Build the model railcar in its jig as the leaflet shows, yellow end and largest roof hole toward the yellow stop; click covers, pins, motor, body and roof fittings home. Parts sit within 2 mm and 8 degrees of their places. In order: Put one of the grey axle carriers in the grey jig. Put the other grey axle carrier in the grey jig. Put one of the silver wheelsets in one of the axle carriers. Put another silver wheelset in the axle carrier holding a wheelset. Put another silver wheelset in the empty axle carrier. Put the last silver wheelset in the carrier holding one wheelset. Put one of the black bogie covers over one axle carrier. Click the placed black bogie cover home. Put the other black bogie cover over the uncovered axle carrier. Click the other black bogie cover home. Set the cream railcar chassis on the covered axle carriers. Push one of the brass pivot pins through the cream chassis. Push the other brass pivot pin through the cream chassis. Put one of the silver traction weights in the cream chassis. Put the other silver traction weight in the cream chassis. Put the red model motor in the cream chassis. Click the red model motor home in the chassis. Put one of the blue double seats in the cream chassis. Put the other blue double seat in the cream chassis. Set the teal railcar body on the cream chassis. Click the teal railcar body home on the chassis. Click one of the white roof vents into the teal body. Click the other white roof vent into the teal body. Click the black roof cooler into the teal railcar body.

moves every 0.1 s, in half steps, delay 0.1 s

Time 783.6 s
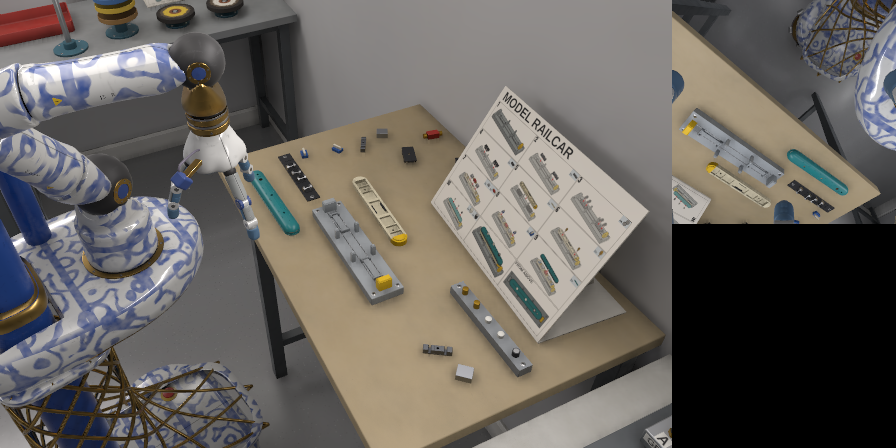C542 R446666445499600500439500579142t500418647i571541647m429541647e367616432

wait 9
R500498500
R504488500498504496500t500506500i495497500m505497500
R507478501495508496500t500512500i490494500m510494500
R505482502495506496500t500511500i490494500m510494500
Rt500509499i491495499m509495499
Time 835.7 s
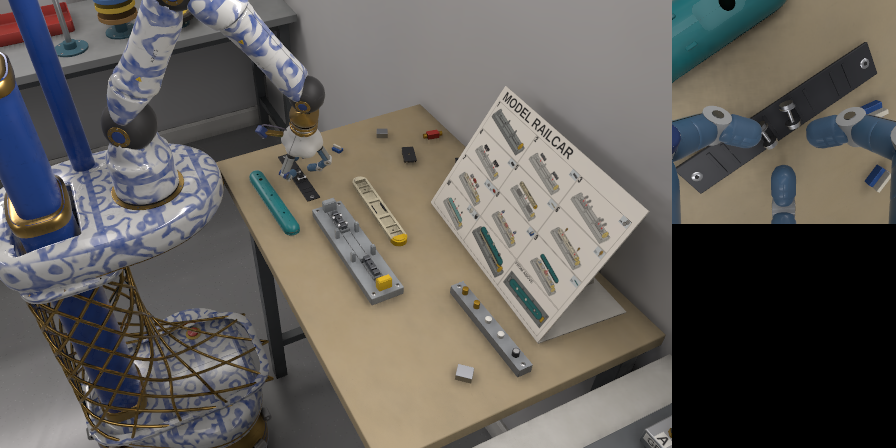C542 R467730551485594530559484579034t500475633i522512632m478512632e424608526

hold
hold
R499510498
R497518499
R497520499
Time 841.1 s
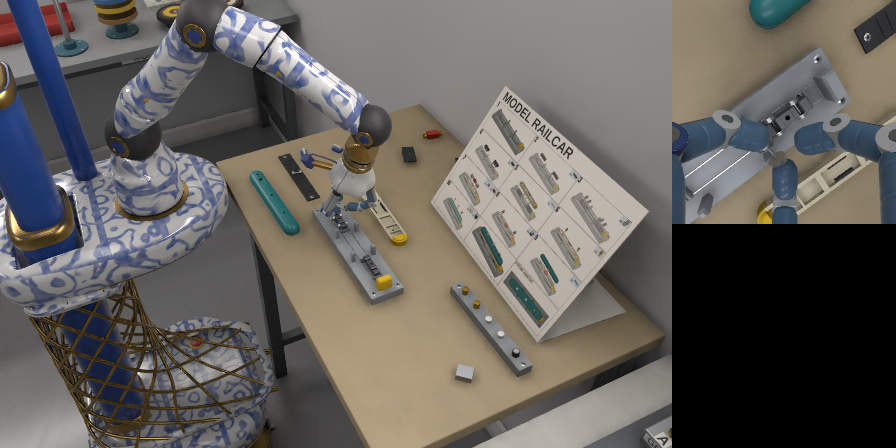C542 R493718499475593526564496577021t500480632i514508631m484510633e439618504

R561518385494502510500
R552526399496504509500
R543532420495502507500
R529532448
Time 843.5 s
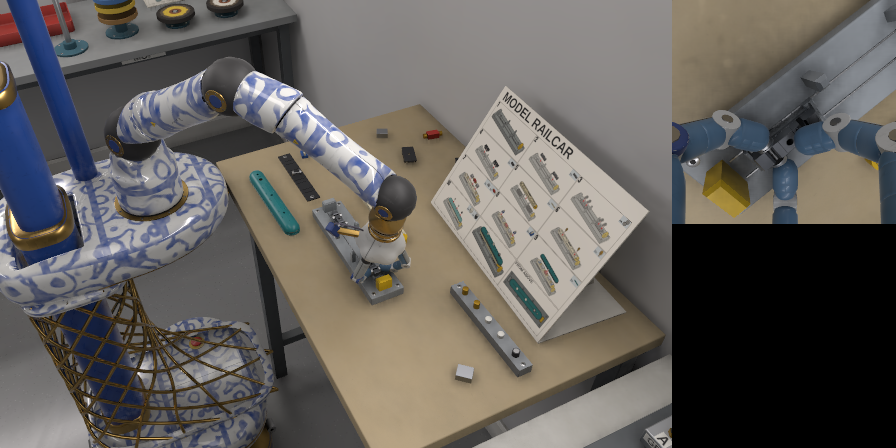C542 R506730471488594532565483574021t500480632i514508631m484510633e449637485

hold
Rt500501500m501497499
Rm500499500
Rt500499500m499500500
Ri501501500m499501500
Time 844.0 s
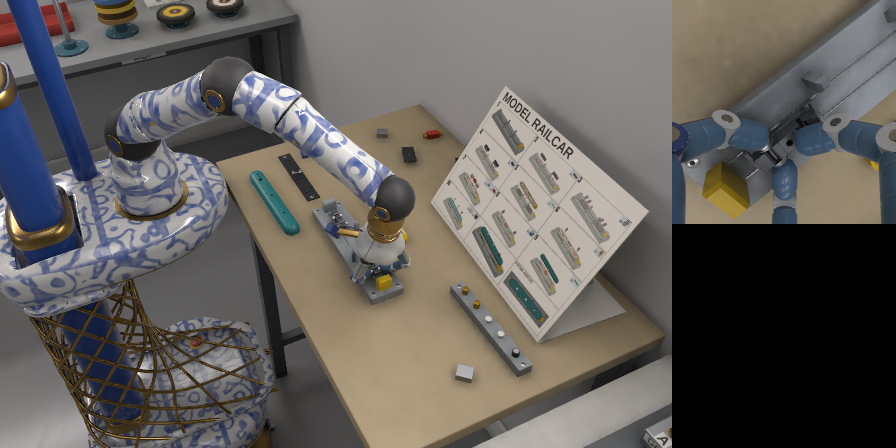C542 R506730471489594532565483574021t500480633i514508630m484510633e449637485

Rt500498500i502501500m498501500
Rt500497500i503502501m498502500
Rt500497500i504502501m497502500
Ri504502501
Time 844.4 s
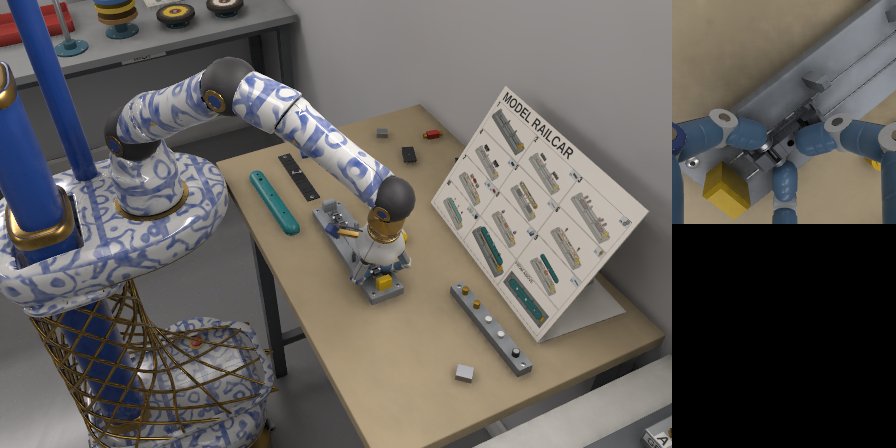C542 R506731470489594532565483574025t500478633i515509630m482511633e449637485

hold
Ri502501500
hold
Ri501501501
Rm500499500
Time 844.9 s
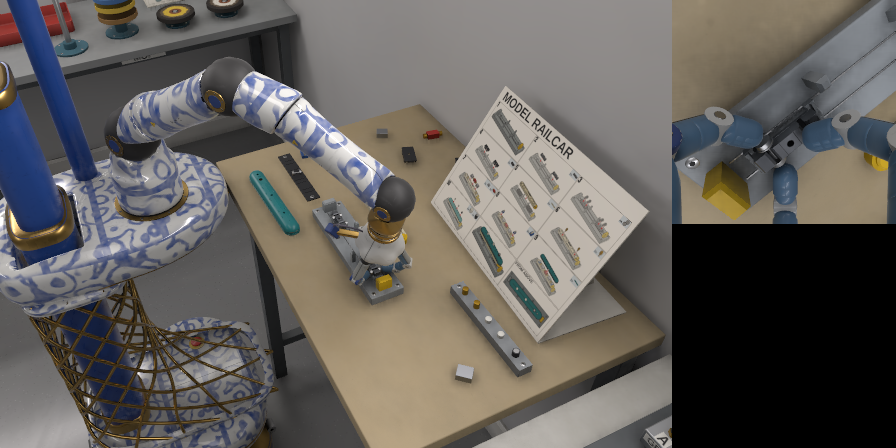C542 R506731471489594532565483574032t500476633i520512632m479513633e449637485

hold
Ri501500501
R500496500
R499482503
R497468506t500499499i502501500m498501499
R486458528t500499499
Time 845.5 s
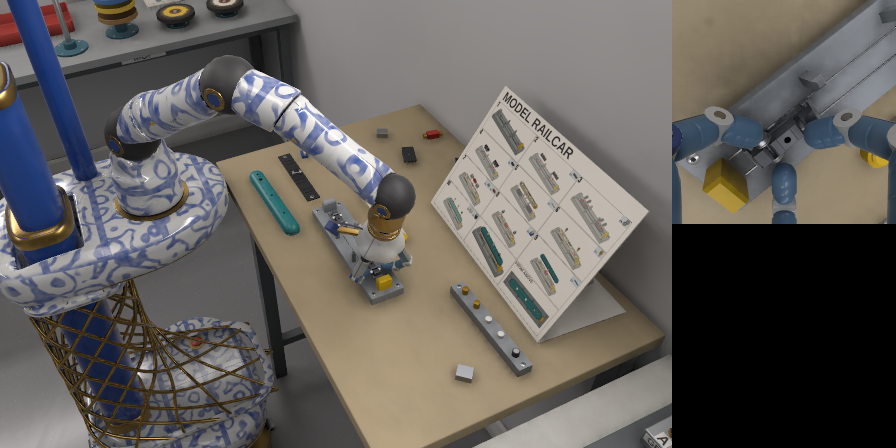C542 R506728471489594532565483574032t500476633i520512632m479512633e448636485

R474456553500502500500t500499500
R458460582
R448470601500504500500
R443480613501504502500
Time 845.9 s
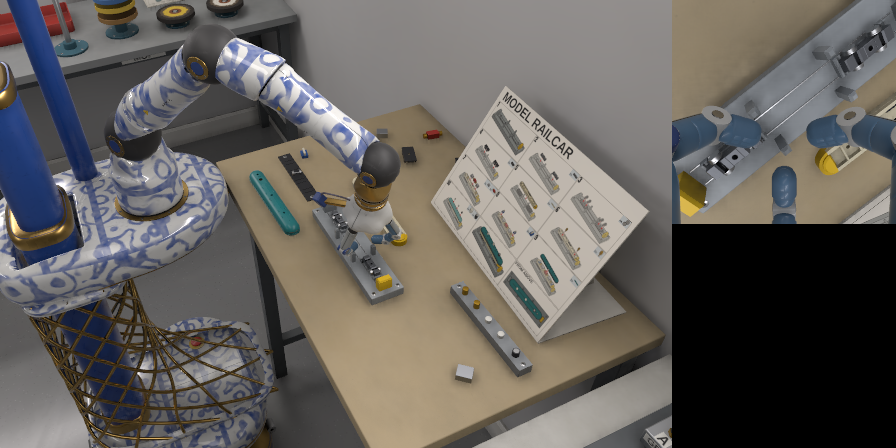C542 R500720484490594531566483573035t500474632i522513632m478513632e442625492

R442486616501504502500
R443490617501504502500
R443494617501504502500
R442500616501504502500
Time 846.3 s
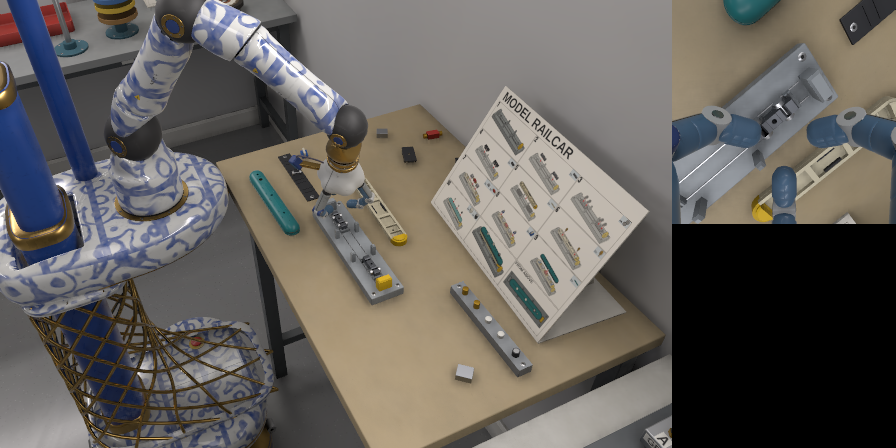C542 R488718508490595531568484571035t500474633i522513632m478513632e431613504

R442504616501504502500
R442508616
R442512616503504501500
R444520615503504501500
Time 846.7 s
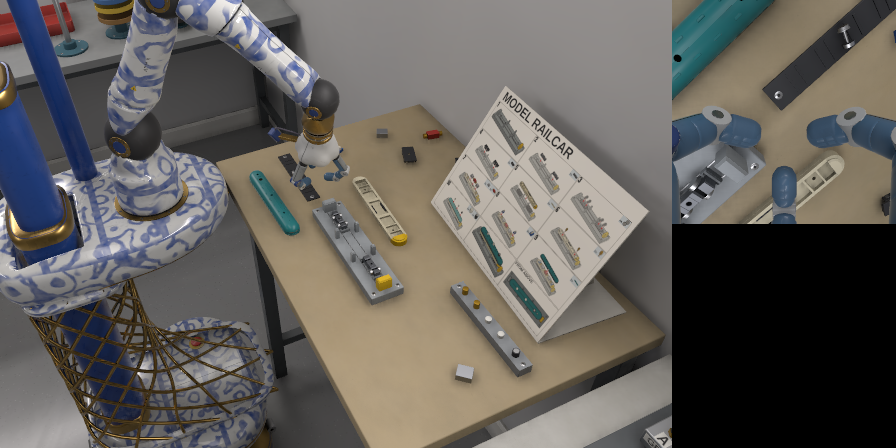C542 R476719532491595531570484570035t500474633i522513632m478513632e423606514

R446526609501504502500
R454534591
R465538569502502499500
R480534543502502499500
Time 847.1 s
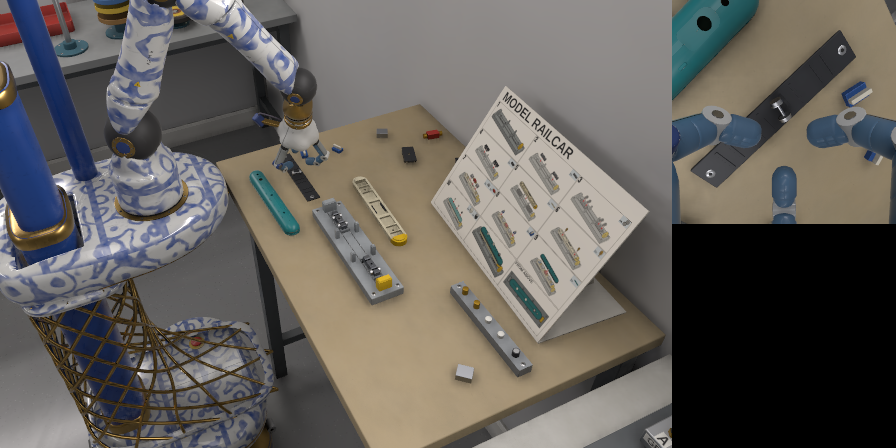C542 R466725553491595531572485568035t500474633i522513632m478513632e420604520

R490526519
R497516506
hold
hold
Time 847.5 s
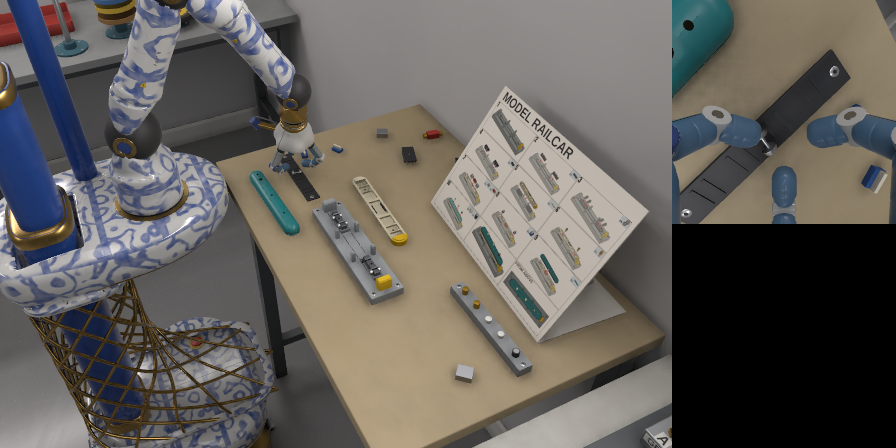C542 R464730557491595531572484567035t500474633i522513632m478513632e424606522

hold
R502508499500502500500
R502518499500504500500
R503522501500504500500
R500518500
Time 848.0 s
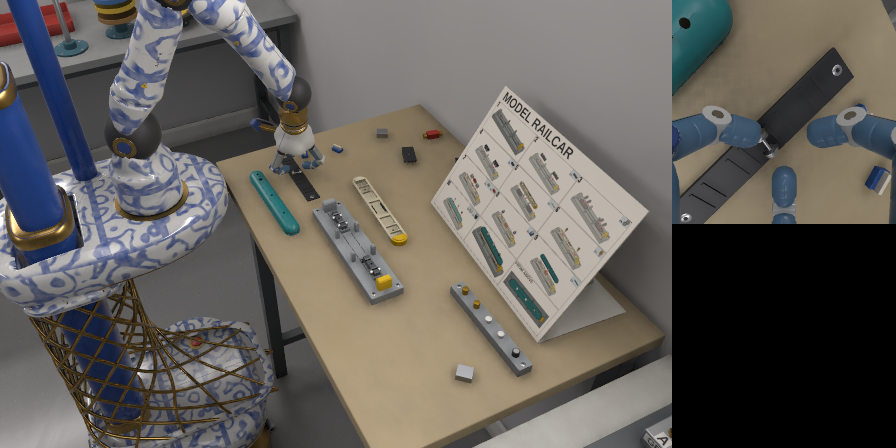C542 R464732557492594532573484566035t500474633i522513632m478513632e425607521

R500514500
R500510500
hold
hold
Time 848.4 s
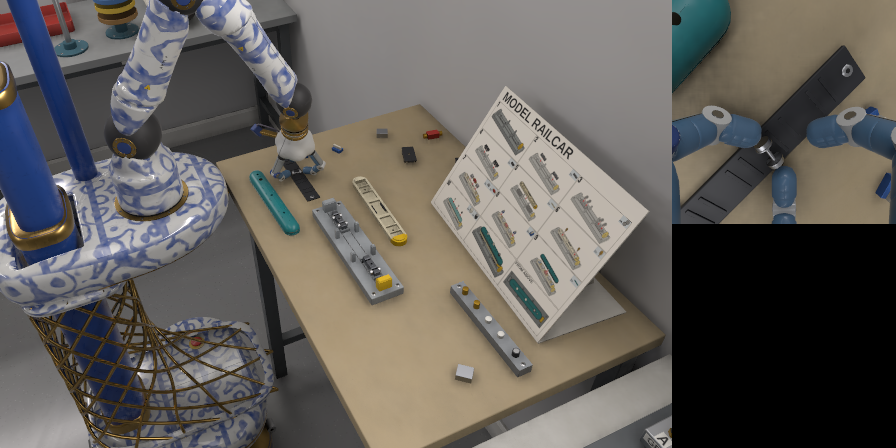C542 R465735557492594532574484565035t500474633i522513632m478513632e428608521

Rt500503500i498499500m502499500
Rt500506500i496498500m504498500
hold
Ri496498500m504498500
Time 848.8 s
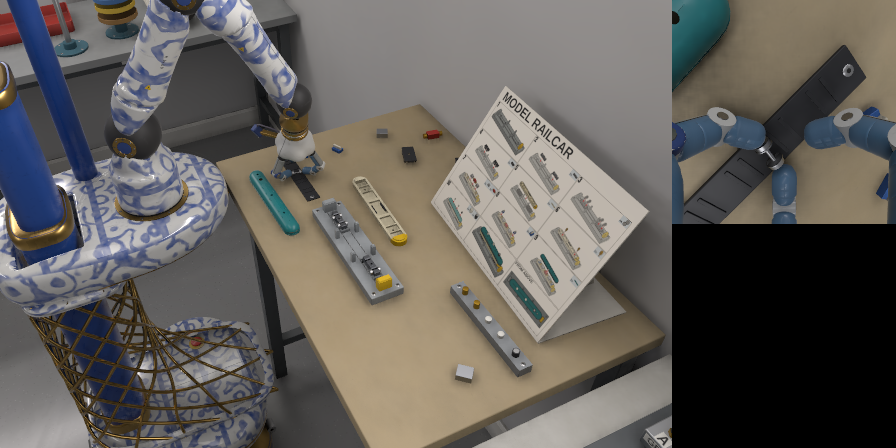C542 R465735557492594532574484565029t500479633i520511632m480512632e428608521

Rt500503500i496498500m504497500
Rt500498500i499500500m500499500
Rt500500499i498499499m502499499
hold
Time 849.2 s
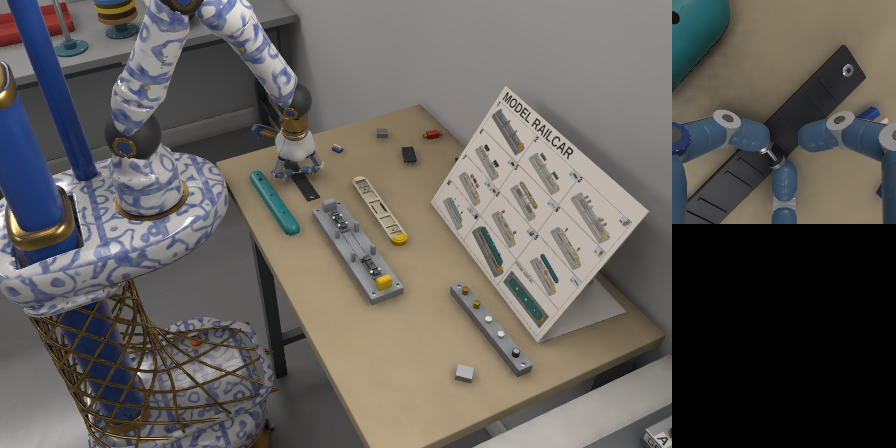C542 R465735557492594532574484565024t500480633i517510632m482510633e428608521

Rt500502499i498498499m503498499
hold
hold
R501480497t500502500
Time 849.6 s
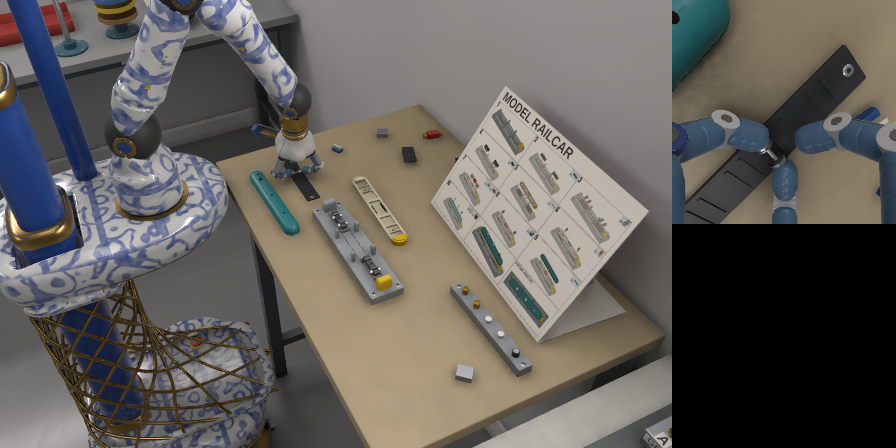C542 R465735557492594532574484565022t500480632i515508631m484510632e428608521

R505460488501500502500i499500500
R518442463499498503500t500503499
R534440434498496505500
R550448407498496508500
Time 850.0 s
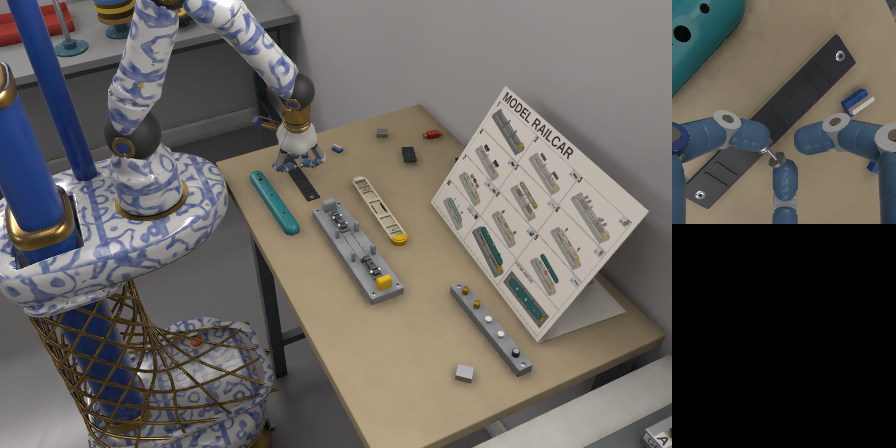C542 R467727552491594532574485566021t500480633i514508631m484511633e423606521

R557460392499494510500
R560472383496494509500
R560480381496494509500t500502499m502496498
R560488381496494509500
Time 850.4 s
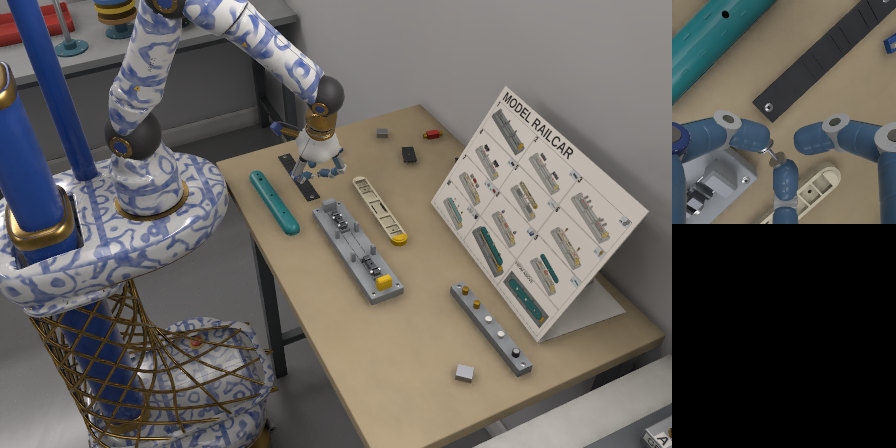C542 R478718530484594530572490569021t500481633i514508631m484511633e425607515

R562496380496492509500
R562502380496492509500
R560506381496494509500
R561512382495494507500
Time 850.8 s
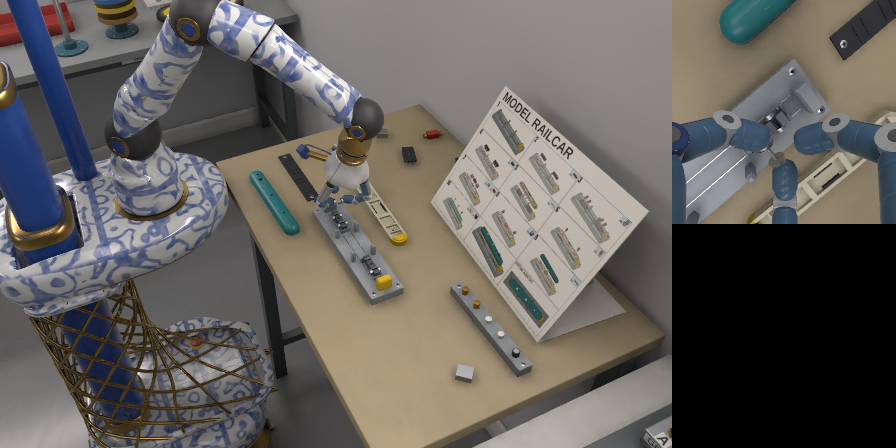C542 R490717505476593528569496573021t500481633i514508631m483510633e436615506

R559520386495494507500
R550528400495494507500
R541534421496496505500
R525534450496498502500
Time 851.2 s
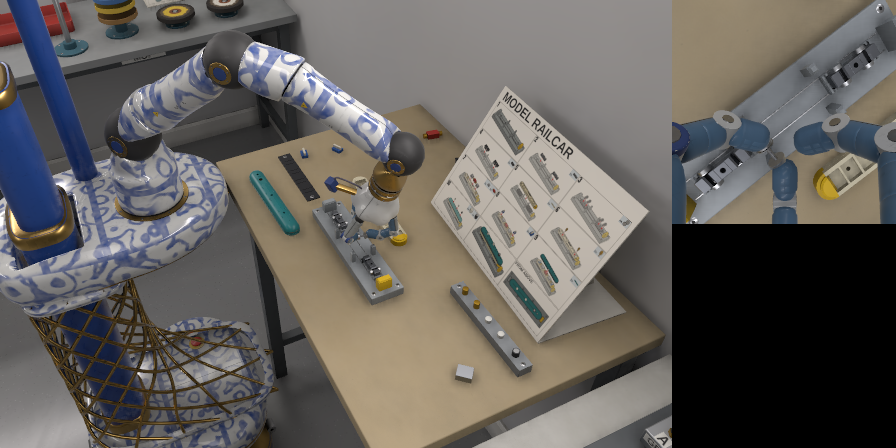C542 R501721483470592524566501575021t500481633i514508631m483510633e449630496

R512530475
R504518491
hold
hold
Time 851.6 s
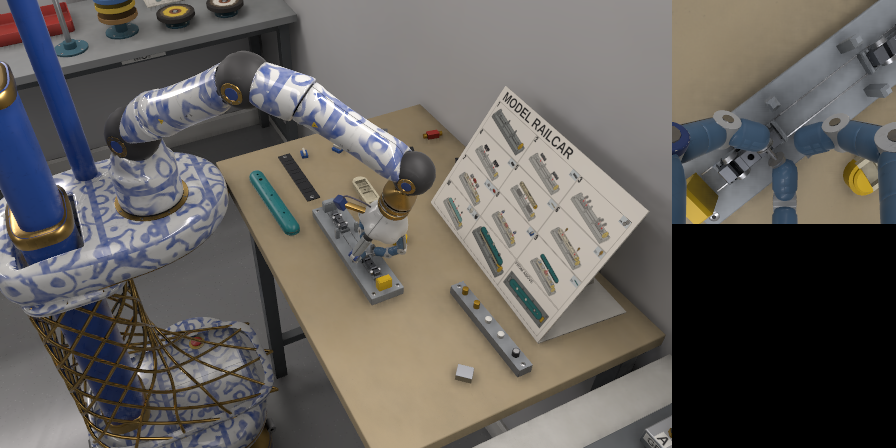C542 R504726477469592524565502576021t500481633i514508631m483510633e453638492

hold
R500504500498498501500
R502508499
R502508499
R500506500
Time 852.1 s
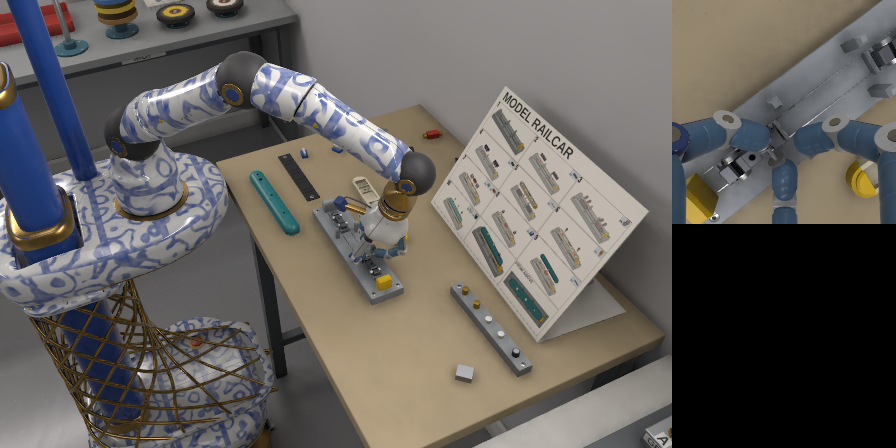C542 R504727477469592522565503576021t500481633i514508631m483510633e454639493

R497504499
R497502499
R497500499
R496500500
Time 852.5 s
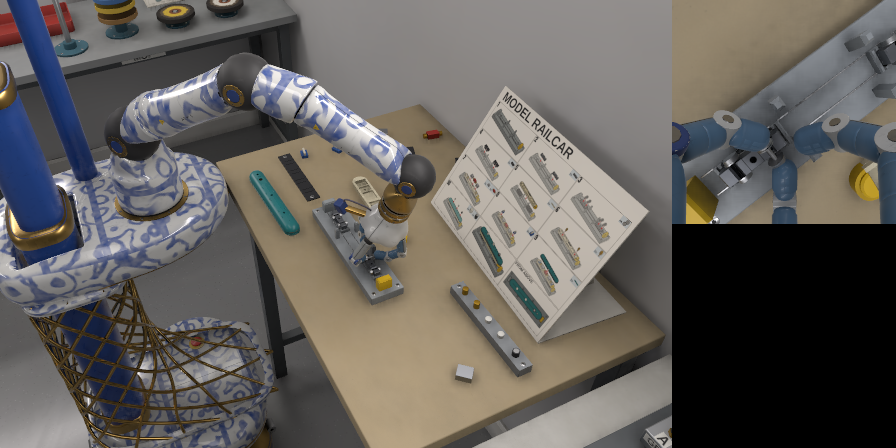C542 R504728477469592522565503576021t500481633i514508631m483510633e454639492

R495502498505498493500
R496504497509498484500
R496506497510500476500
R497508499510502476500
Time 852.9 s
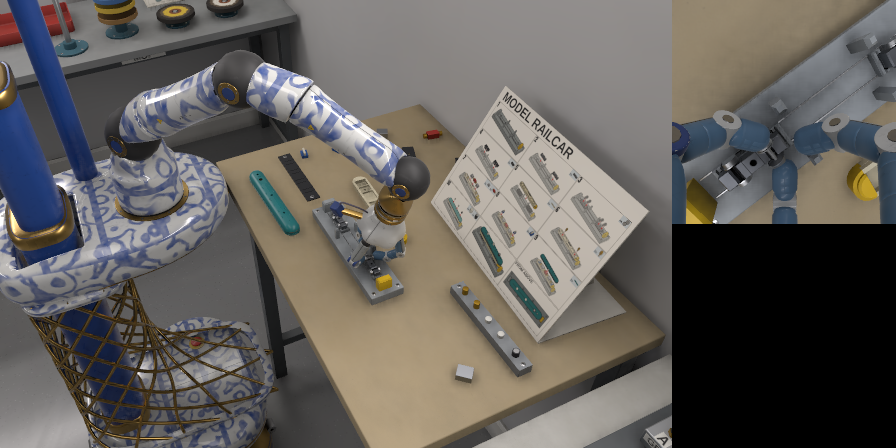C542 R503728477474593525564497577021t500481633i514508631m483511633e452637491

R497508499508502482500
R499508498507500487500
hold
hold
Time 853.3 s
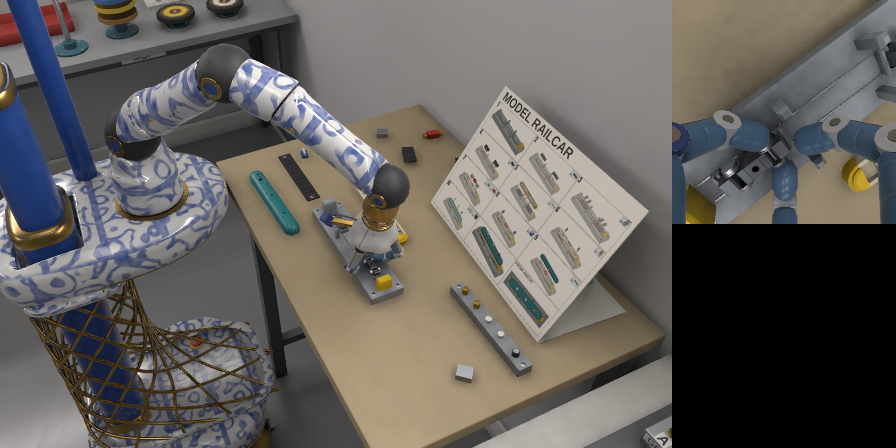C542 R503730477487594531563484576021t500481633i514508631m483510633e447632488

hold
Rt500501499m501498499
Rt500501500m501500500
Rt500499500i501501500m499501500
Rt500498500i502501500m498501500
